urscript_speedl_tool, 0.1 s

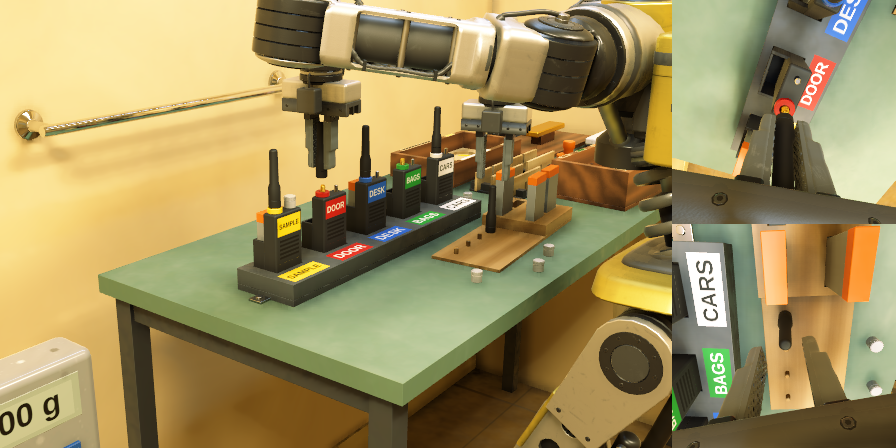R 271 361 1418, 0 100 0, 92 0 -39, 32. L -22 299 1250, 0 100 0, 87 0 -50, 17. Base. Camera 1276, 0 31 95, 100 0 0

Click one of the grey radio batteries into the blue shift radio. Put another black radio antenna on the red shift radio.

speedl(in_tool([0.001, 0.003, 0.026, 0.00, 0.00, 0.00]), a=5) # right
rq_move(181) # right
speedl(in_tool([0.000, 0.000, 0.000, 0.00, 0.00, 0.00]), a=5) # left
rq_move(254) # left
set_base([0.000, 0.000, 0.00])
